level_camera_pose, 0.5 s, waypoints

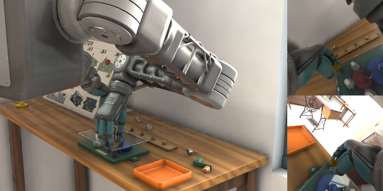R -85 421 1134, 0 100 0, -52 0 -85, 24, tips 15 25 124, 24 64 126, 6 65 126, -10 41 66. L -108 418 1317, 1 100 0, -72 0 -70, 22, tips 15 -27 125, 24 -64 126, 6 -64 126, -10 -40 66. Base. Camera 1278, 0 24 97, 100 1 0
R479605534500600500448500415024t500500500i500500500m500500500r500500500 L473605579501600500428500430022t500500500i500500500m500500500r500500500 B500500500

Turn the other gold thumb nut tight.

R479605534500600500419500442005t502521494i498489496m499490495r500500495 L473605579500600500406500465005t502477493i498513496m500510496r500500495
